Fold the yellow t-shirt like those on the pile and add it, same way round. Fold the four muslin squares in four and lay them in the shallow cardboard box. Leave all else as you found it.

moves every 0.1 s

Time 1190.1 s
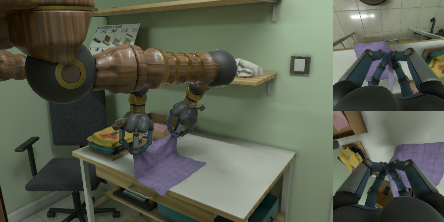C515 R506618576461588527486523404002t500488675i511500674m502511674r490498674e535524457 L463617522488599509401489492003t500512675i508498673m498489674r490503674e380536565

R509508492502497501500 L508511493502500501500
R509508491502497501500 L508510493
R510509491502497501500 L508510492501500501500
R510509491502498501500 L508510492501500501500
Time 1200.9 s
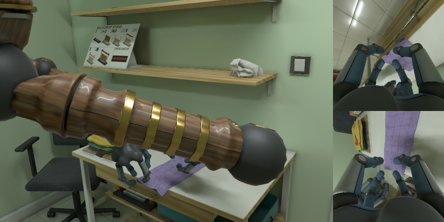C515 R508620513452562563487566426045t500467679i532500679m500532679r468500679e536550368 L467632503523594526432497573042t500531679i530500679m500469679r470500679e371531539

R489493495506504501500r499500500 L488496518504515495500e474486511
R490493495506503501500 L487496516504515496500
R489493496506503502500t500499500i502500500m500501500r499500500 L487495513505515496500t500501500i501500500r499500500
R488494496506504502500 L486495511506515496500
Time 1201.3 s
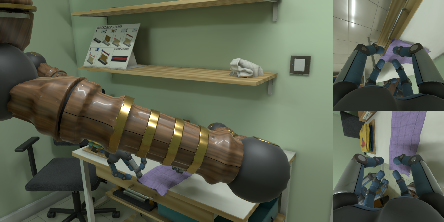C515 R504617511455554571482572433047t500467679i534500679m500533679r467500679e534554361 L462631509535590526450494587043t500531679i531500679m500469679r469500679e359526544

R488494496506505502500t500499500m500502500r499500500 L485494510507514496500
R487494496506504502500t500499500r499500500 L485493509507514495500
R487495496506504502500 L486493509506514495500
R487496496505505503500 L487493509507513496500
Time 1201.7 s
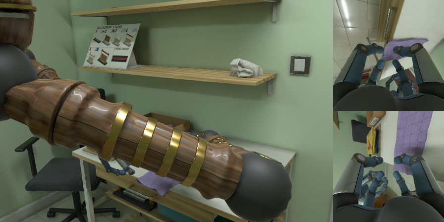C515 R499614510458546578475577441049t500465679i534500679m500535679r466500679e533558354 L456628513547584526470487594043t500532679i531500679m500469679r469500679e348521546

R488498496505505503500t500499500i501500500m500501500r499500500 L487493509508513496500m500499500
R487498496505505503500 L488492510508513496500
R487499496505505503500 L489491512509513496500
R487499497504505503500 L490491512510513496500
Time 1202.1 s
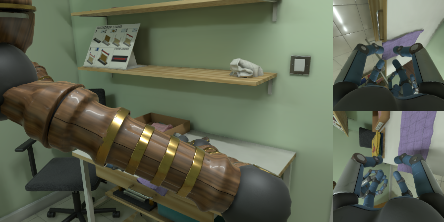C515 R494614508463539584466579449051t500465679i535500679m500535679r465500679e530561348 L451624518557578527489475596044t500532679i531500679m500468679r469500679e338516547

R487499496504505503500t500499500i501500500m500501500r499500500 L491491512510512496500e482489501
R489499496504506503500 L491493511510512496500
R489500497504506503500t500499500i501500500m500501500r498500500 L491493509510512496500t500501500i501500500r499500500
R488501497504506503500t500499500 L490494508511511497500
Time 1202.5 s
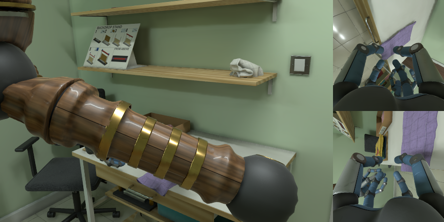C515 R490614507469532590458580457053t500464679i536500679m500536679r464500679e532556348 L448620523566570527505460592044t500532679i532500679m500468679r468500679e329512547

R490502496504507504500t500499500i501500500m500501500 L491494508512510497500
R493502496503507503500e509479518 L491496508512510497500
R494504495503507503500e504492512 L491497505513510497500
R494505495503507503500 L492498504513509498500
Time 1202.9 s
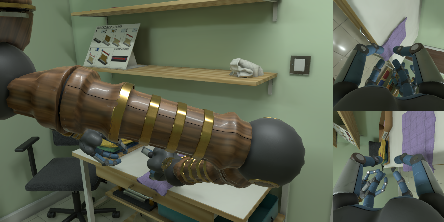C515 R487616505478526594450579466054t500463679i537500679m500537679r463500679e538544356 L444619526572562530517443580045t500533679i532500679m500468679r468500679e322512547

R494505496502507503500 L493499503512508499500
R497503497 L495500502508505499500
hold
hold
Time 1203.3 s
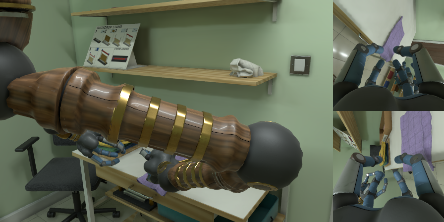C515 R487617504482524595446579470054t500463679i537500679m500537679r463500679e537546356 L443619527575559531521435573045t500533679i532500679m500468679r468500679e319513546

hold
R497503498501503501500t500499500i501500500m500501500r499500500 L498500500506503500500i501500500m500499500r499500500
R495508496502507502500t500498500i502500500m500502500r498500500 L495501501512506500500
R495511495502508503500 L494502500514507500500e495509500
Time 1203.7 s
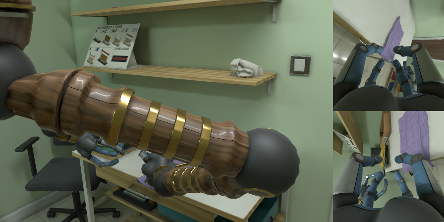C515 R486619503487522597443578475057t500462679i538500679m500538679r462500679e536549356 L442619527577555533525427564046t500533679i533500679m500467679r467500679e319514546

R495512495501508503500 L494502500515508500500e489517498
R495512495501508503500 L494503500515507501500e487521497
R495513495500508502500 L495504499515506502500t500501500m500499500e488522497
R495514495500507502500 L495504498515506502500e490522496
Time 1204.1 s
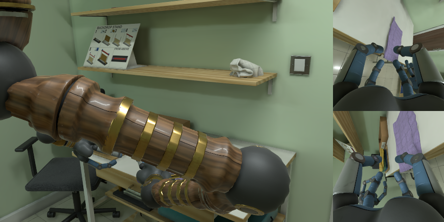C515 R484625501498521598437576482058t500461679i539500679m500539679r461500679e533556356 L440621527579550537534416542047t500533679i533500679m500467679r467500679e314522545

R495514496500507502500t500499500i501500500m500501500r499500500 L496505498515506502500e488522496
R496514496500508502500 L497505499515506502500e488523495
R496514496500508502500 L498506498515506502500e490521496
R497513496500508502500 L499507499515506502500e501514498
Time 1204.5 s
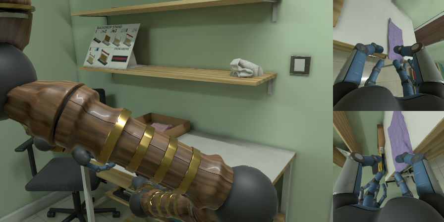C515 R483632500509521597433573490060t500460679i540500679m500540679r460500679e529565356 L439623527581544540540410518047t500533679i533500679m500466679r467500679e310531543

R497512496500508502500t500499500i501500500m500501500r499500500 L501508500515506503500t500501500i501500500r499500500e503513498
R498512496500508501500 L502509500515505504500e500519496
R498513496500508501500t500499500i502500500m500502500r498500500 L502510500514505504500e498521495
R497512497500508501500t500499500 L502510500514505504500e497521494
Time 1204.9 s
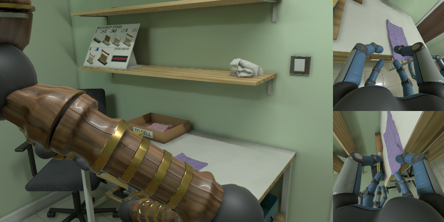C515 R483638498520522596430572498062t500459679i541500680m500541679r459500679e524574356 L440627528581540542546412494048t500534679i534500679m500466679r466500679e310539541

R497511497500508501500 L501511498515505504500e498521494
R497511497500508501500 L500512497515505505500e504515497
R497512497500508502500t500499500 L500512496514505505500e504513497
R497512497500508502500 L499513495514506505500e500517494
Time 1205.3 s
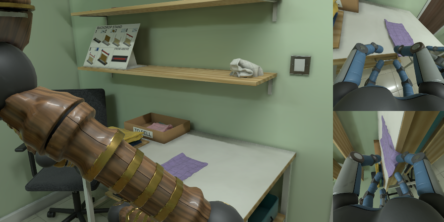C515 R482643497531522593429570507064t500458679i542500680m500542679r458500679e517582356 L441633527582537544552420471048t500534679i534500679m500466679r466500679e310546539

R496511497499508501500 L497514494514505505500i501500500m500499500r499500500e497519493
R496510497499508501500 L497513493513505505500e501515495
R497508498500507501500 L497511493511504505500e500513495
R498506498500505501500 L498509494508503503500e496513494
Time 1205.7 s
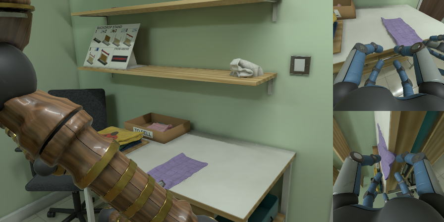C515 R481648496540524588429569514064t500458679i542500680m500542679r458500679e511590357 L440639524582535545555431453049t500534679i535500679m500465679r465500679e309553537

R499504498500503500500 L498506496505502502500e495511494
Le497505497
R499500500 L499500499501500500500
R499499500
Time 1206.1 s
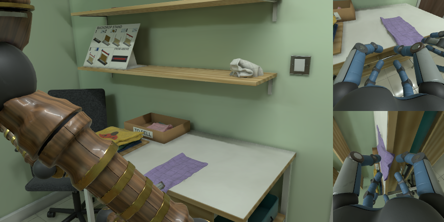C515 R481649496542524588429569515064t500458679i542500680m500542679r458500679e509592357 L439640523582534545555434450049t500534679i535500679m500465679r465500679e308557535

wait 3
R500500499 L500499499
R501500499 L501499498
hold
R500499499
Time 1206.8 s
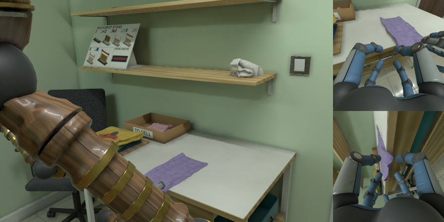C515 R481649496542524588429569515064t500458679i542500680m500542679r458500679e509592357 L440640523582534545555433450049t500534679i535500679m500465679r465500679e308557535

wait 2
R498501500t500499500i501500500m500501500r499500500
R497502502500501501500i502500500m500502500r498500500
R497504504t500499500
R497505506t500498500i502500499m500502499
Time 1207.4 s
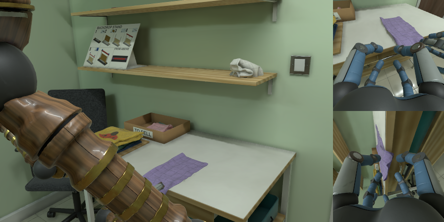C515 R480650497542524587429568516066t500457679i543500680m500543679r457500679e508593358 L439640523582534545555433450049t500534679i535500679m500465679r465500679e308557535

R498504506500501500500r499500499
R498503506i502500500r498500500
R499503506m500501500
R501502506t500499500m500501500
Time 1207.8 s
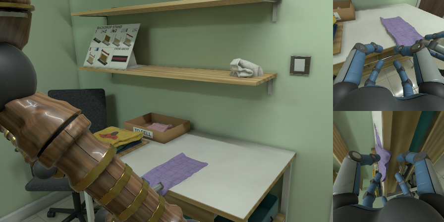C515 R480652500543524587429568516069t500455679i545500679m500544679r455500679e506595361 L439640523582534545555433450049t500534679i535500679m500465679r465500679e308557535

R503501506i501500500r499500500
R504501506t500499500m500502500r499500500
R504501507t500499500
R504500507
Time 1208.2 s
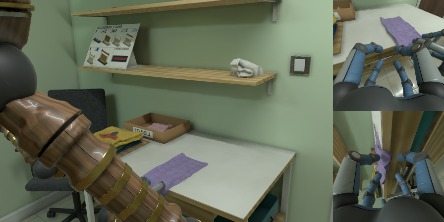C515 R481653504543524587429568516072t500454679i546500679m500546679r454500679e505596363 L439640523582534545555433450049t500534679i535500679m500465679r465500679e308557535

R505499507
R506499507
R505499506
R503498504
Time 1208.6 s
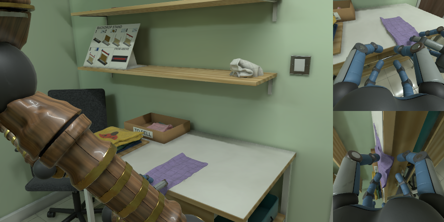C515 R484653507543524587429568516073t500454679i546500679m500547679r454500679e505596365 L439640523582534545555433450049t500534679i535500679m500465679r465500679e308557535

R501494501
R499491499m500499500
R498491497
R498492496t500502500i498500500m500498500r502500500
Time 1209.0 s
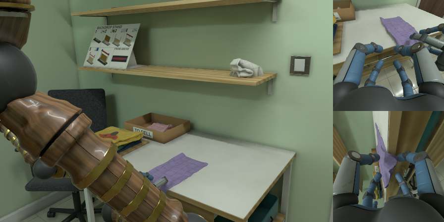C515 R483650507543524587429568516072t500454679i546500679m500546679r454500679e506595365 L439640523582534545555433450049t500534679i535500679m500465679r465500679e308557535

R498491496t500503499i496500498m500497499r505500498
R498491496t500507498i490500497m500492498r510500497
R499493496t500501500i499500500m500501500r501500500
R500495497t500503499i495500499m500495499r505500499
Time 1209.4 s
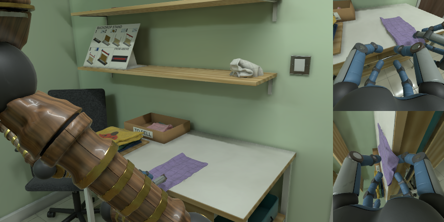C515 R483647506543525587429568516063t500459678i539500677m500541677r461500677e508593364 L439640523582534545555433450049t500534679i535500679m500465679r465500679e308557535

R501496498t500500501i502500501m500501501r498500501
R501497499t500502500i498500500m500497500r502500500
Rt500506498i491500497m500492497r509500497
R500499499t500501500i500500501m500499500r500500501
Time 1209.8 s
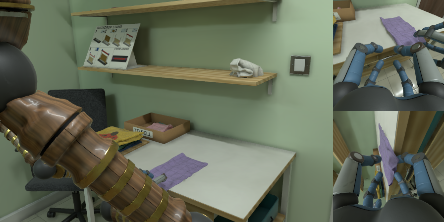C515 R483646506543524587429568516058t500461678i537500677m500539677r463500677e508593364 L439640523582534545555433450049t500534679i535500679m500465679r465500679e308557535

Rt500498502i504500502m500503502r496500502
Rt500496502
hold
hold
R501499499t500503500i498500500m500497500r502500500
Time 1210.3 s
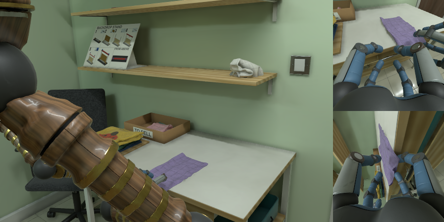C515 R483646506543524587429568516063t500459679i541500679m500541679r459500679e508593364 L439640523582534545555433450049t500534679i535500679m500465679r465500679e308557535

R502500498t500505499i494500498m500494498r507500498
R502500498500501499500t500502500i498500500m500498500r503500500
R502500498t500505500i496500500m500495500r505500500
R501500498500500500500i497500501
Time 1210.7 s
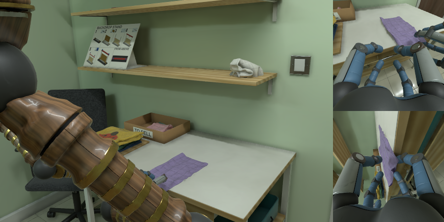C515 R484646505544524587429569517055t500463679i537500679m500537679r464500679e508593363 L439640523582534545555433450049t500534679i535500679m500465679r465500679e308557535

R502500498t500505500i496500500m500495500r505500500
R502500498t500504500i495500500m500495500r504500500
R502500498t500504499i494500498m500495498r505500498
Rt500511495i484500493m500484493r516500493
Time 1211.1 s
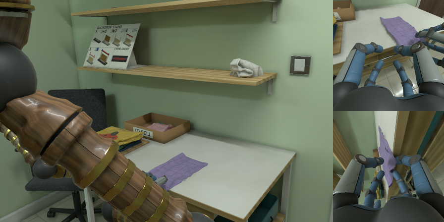C515 R485646505544524587429569516042t500469679i531500678m500531678r469500678e509593363 L439640523582534545555433450049t500534679i535500679m500465679r465500679e308557535

R502500499t500504500i497500500m500496500r504500500
R502500498i500500503
R502500498t500499503i503500504m500503504r498500504
R502500499t500503501i498500501m500498502r502500502
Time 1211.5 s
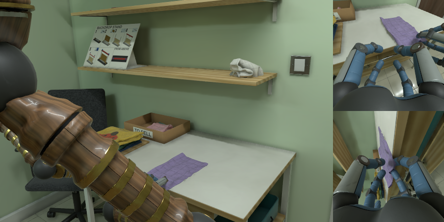C515 R486647504544524587429569516033t500473679i527500679m500527678r474500678e509592362 L439640523582534545555433450049t500534679i535500679m500465679r465500679e308557535

R503500500t500505500i495500500m500496500r504500500
R502501500t500505500i495500500m500494500r506500500
R502501500t500505500i495499500m500494500r506500500
R502501500t500505500i495499500m500495500r505500500
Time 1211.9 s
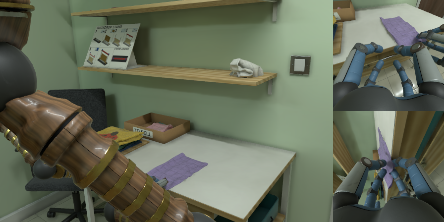C515 R487647504544525586429569516022t500480679i522501679m500521679r480500679e509592362 L439640523582534545555433450049t500534679i535500679m500465679r465500679e308557535

R502501499t500504500i496499501m500495500r504500500
Rt500501500i499499500m500497499r503500499
Rt500505498i494499497m500492496r509500496
Rt500503500i497499500m500496500r503500500
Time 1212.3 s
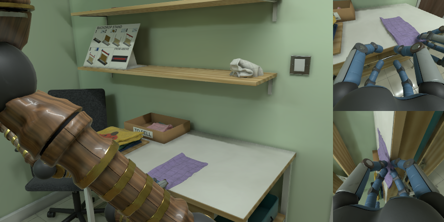C515 R487648504544524587429569516012t500484679i518501678m500516678r485500678e509592362 L439640523582534545555433450049t500534679i535500679m500465679r465500679e308557535

Rt500504500i497499501m500497501r503500501
Ri498499501m500498501
Rt500502500i496499501
Rt500508496i489499494m500487493r512500493
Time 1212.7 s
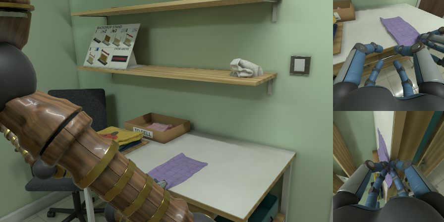C515 R487648503544525586429569516007t500487679i515501679m500514680r487500680e509592362 L439640523582534545555433450049t500534679i535500679m500465679r465500679e308557535

Rt500515491i480499487m500478486r522500486
Rt500519489i474499483m500472482r527501482
Rt500522485i469499477m500467476r531502477
Rt500522485i468499477m500467476r531502477
Rt500522485
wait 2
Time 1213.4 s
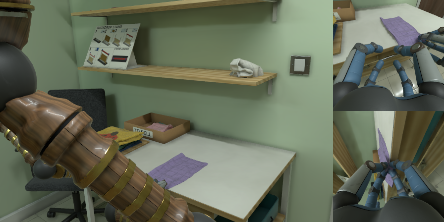C515 R487648504544524587429569516003t500489678i513502678m500512678r490499678e509592362 L439640523582534545555433450049t500534679i535500679m500465679r465500679e308557535

R500499500500499500500 L502499497
R500499499500498500500 L506500494500501500500
R500499499500497500500 L511501492
R500499498500497500500 L513502490501501499500
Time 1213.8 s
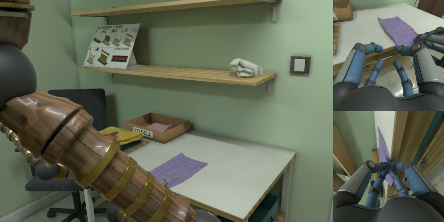C515 R487648504541524588429569514003t500489678i513502678m500512678r490499678e511591361 L443640521583534544554433449049t500534679i535500679m500465679r465500679e311558535

R500499498500497500500 L514502489501502499500
R499500498500496500500 L514502490
R499500498500496500500 L514503490500501499500
R500499498500497500500 L514504490500501499500
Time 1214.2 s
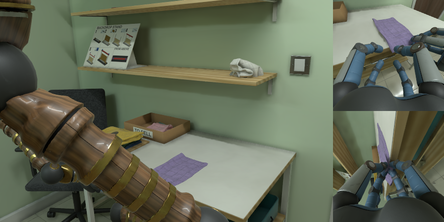C515 R487648503536525590428569510002t500489678i513502678m500512678r490499678e513588360 L450642517584532543552433448049t500534679i535500679m500465679r465500679e316562534

R500499498501497500500 L513504490500502499500
R500499498501496500500 L513505491
R500499499500496500500 L513505491501501500500
R500499499500497500500 L514505491501501500500
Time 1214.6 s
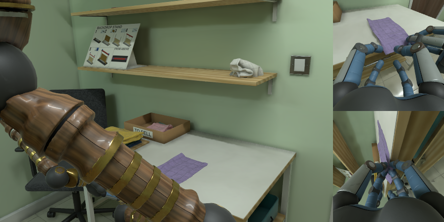C515 R487648503531524592427569507002t500489678i513502678m500511678r490499678e515586359 L456644513585532541551433446049t500534679i535500679m500465679r465500679e322566533

L513506493e511511495
L513506493
L511506494
L510506495
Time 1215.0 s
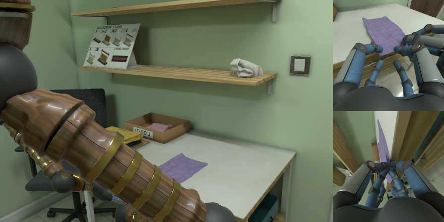C515 R487648503531524592428569506002t500489678i513502678m500511678r490499678e516585359 L462648510585531541551433446049t500534679i535500679m500465679r465500679e328571531

L507505495
L504503497
L502501499
hold
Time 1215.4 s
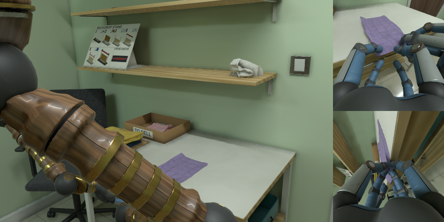C515 R487648503531524592428569506002t500489678i513502678m500511678r490499678e516585359 L464649510585532541551433446049t500534679i535500679m500465679r465500679e330572530

hold
L499501500500502499500i499500500r501500500
L500502501500504499500m500501500
L501503502500505499500t500496499i495500498m500506498r506500498
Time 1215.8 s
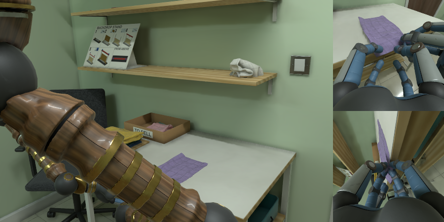C515 R487648503531524592428569506002t500489678i513502678m500511678r490499678e516585359 L464650510587531538548433444049t500534679i534500679m500466679r466500679e330572530

L502504503500506500500t500498500i497500500m500503500r503500500
L502503504500506500500t500498499i496500499m500504499r504500499
L503501505500504500500t500495498i492500497m500508497r508500497
L504500505500502500500t500500501i501500500m500499500r499500500
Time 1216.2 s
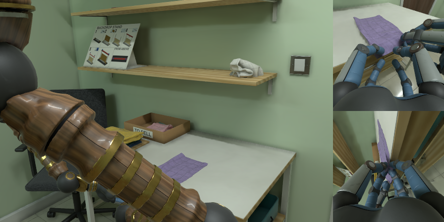C515 R487648503531524592428569506002t500489678i513502678m500511678r490499678e516585359 L466651512590531532544433441037t500529677i527500677m500473677r473500677e330569532

L505499504t500501501i502500501m500498501r498500501
L505499504t500502501m500496502r496500502
L505498505i502500501
L504495504t500497499i497500499m500504499r504500499
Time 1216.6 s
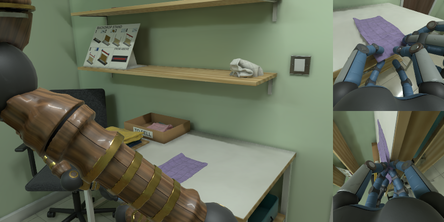C515 R487648503531524592428569506002t500489678i513502678m500511678r490499678e516585359 L468651514590531531544432441042t500531679i531500678m500469679r469500679e331568533

L502493503t500498500i499500500m500501500r501500500
L501493502t500498499i497500499m500503499r503500499
L500494502t500496498i493500497m500507497r507500497
L500495501t500501500i501500500m499500500r500500501
